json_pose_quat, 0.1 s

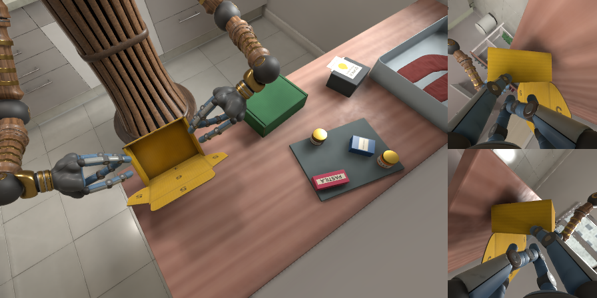R 710 -185 914, 5 86 -51, 3 51 86, 0, tips 0 27 160, 29 6 189, -1 36 190, -32 4 189. L 730 103 912, -6 -85 -52, 3 52 -86, 0, tips 0 -29 159, 38 -5 190, -1 -37 190, -32 -4 190. Base. Camera 1157 -9 1575, -43 18 -89, 52 85 -8
{"right": {"position": [0.710, -0.185, 0.914], "rotation": [0.013, 0.026, 0.870, 0.492], "gripper": 0.000, "thumb": [0.000, 0.027, 0.160], "index": [0.029, 0.006, 0.189], "middle": [-0.001, 0.036, 0.190], "ring": [-0.032, 0.004, 0.189]}, "left": {"position": [0.730, 0.103, 0.912], "rotation": [0.020, -0.028, -0.870, 0.491], "gripper": 0.000, "thumb": [0.000, -0.029, 0.159], "index": [0.038, -0.005, 0.190], "middle": [-0.001, -0.037, 0.190], "ring": [-0.032, -0.004, 0.190]}, "base": [0.000, 0.000, 0.000]}

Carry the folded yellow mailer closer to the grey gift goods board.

{"right": {"position": [0.710, -0.179, 0.912], "rotation": [0.017, 0.030, 0.869, 0.493], "thumb": [0.000, 0.029, 0.159], "index": [0.033, 0.011, 0.190], "middle": [-0.001, 0.033, 0.189], "ring": [-0.033, 0.004, 0.189]}, "left": {"position": [0.730, 0.097, 0.912], "rotation": [0.018, -0.022, -0.869, 0.493], "thumb": [0.000, -0.029, 0.158], "index": [0.042, -0.016, 0.190], "middle": [-0.001, -0.034, 0.190], "ring": [-0.033, -0.003, 0.190]}, "base": [0.006, 0.005, -0.003]}
